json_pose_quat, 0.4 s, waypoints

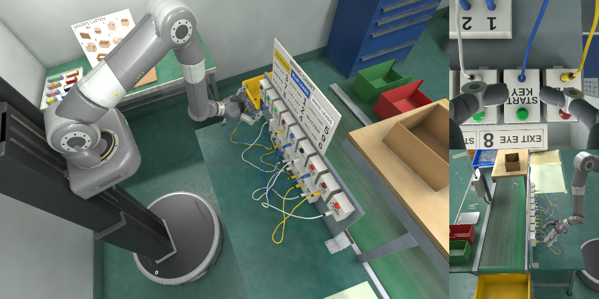R 678 48 980, 88 -13 -46, 17 98 6, 35, tips 0 -30 158, 30 124 157, 0 28 160, -30 125 157. Base. Camera 286 -576 1781, 17 53 -83, 87 -48 -13
{"arm": {"position": [0.678, 0.048, 0.980], "rotation": [0.520, 0.090, 0.849, -0.019], "gripper": 0.035, "thumb": [0.000, -0.030, 0.158], "index": [0.030, 0.124, 0.157], "middle": [0.000, 0.028, 0.160], "ring": [-0.030, 0.125, 0.157]}, "base": [0.000, 0.000, 0.000]}

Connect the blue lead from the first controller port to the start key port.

{"arm": {"position": [0.606, 0.062, 0.990], "rotation": [0.468, 0.093, 0.879, -0.015], "gripper": 0.034, "ring": [-0.030, 0.124, 0.156]}}
